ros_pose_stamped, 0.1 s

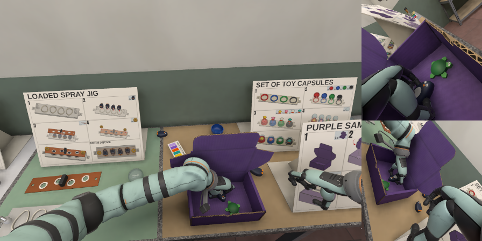R 379 -270 954, 2 2 -100, 74 67 3, 28, tips 13 11 91, 13 67 92, 5 37 62. L 415 -75 804, 1 -2 -100, -46 89 -2, 17, tips 14 -20 91, 14 -59 91, 5 -38 53. Base. Camera 127 12 1408, 73 12 -67, 15 -99 -2
right_pose: {position: {x: 0.3792, y: -0.2696, z: 0.9535}, orientation: {x: 0.406, y: 0.914, z: 0.016, w: 0.006}}
right_gripper: {position: 0.0281}
right_thumb: {thumb_x: 0.0126, thumb_y: 0.0110, thumb_z: 0.0909}
right_index: {index_x: 0.0130, index_y: 0.0669, index_z: 0.0917}
right_middle: {middle_x: 0.0053, middle_y: 0.0366, middle_z: 0.0624}
left_pose: {position: {x: 0.4153, y: -0.0754, z: 0.8036}, orientation: {x: -0.235, y: 0.972, z: -0.009, w: 0.004}}
left_gripper: {position: 0.0165}
left_thumb: {thumb_x: 0.0138, thumb_y: -0.0195, thumb_z: 0.0915}
left_index: {index_x: 0.0140, index_y: -0.0591, index_z: 0.0913}
left_middle: {middle_x: 0.0054, middle_y: -0.0383, middle_z: 0.0525}
base: {forward: 0.0000, left: 0.0000, turn_left: 0.000}

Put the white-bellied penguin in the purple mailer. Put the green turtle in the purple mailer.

right_pose: {position: {x: 0.3792, y: -0.2694, z: 0.9535}, orientation: {x: 0.406, y: 0.914, z: 0.016, w: 0.006}}
right_gripper: {position: 0.0278}
right_thumb: {thumb_x: 0.0120, thumb_y: 0.0111, thumb_z: 0.0908}
right_index: {index_x: 0.0127, index_y: 0.0670, index_z: 0.0917}
right_middle: {middle_x: 0.0053, middle_y: 0.0366, middle_z: 0.0625}
left_pose: {position: {x: 0.4150, y: -0.0756, z: 0.8038}, orientation: {x: -0.236, y: 0.972, z: -0.009, w: 0.004}}
left_gripper: {position: 0.0014}
left_thumb: {thumb_x: 0.0145, thumb_y: -0.0244, thumb_z: 0.0902}
left_index: {index_x: 0.0150, index_y: -0.0541, index_z: 0.0895}
left_middle: {middle_x: 0.0054, middle_y: -0.0378, middle_z: 0.0529}
base: {forward: 0.0000, left: -0.0001, turn_left: 0.000}
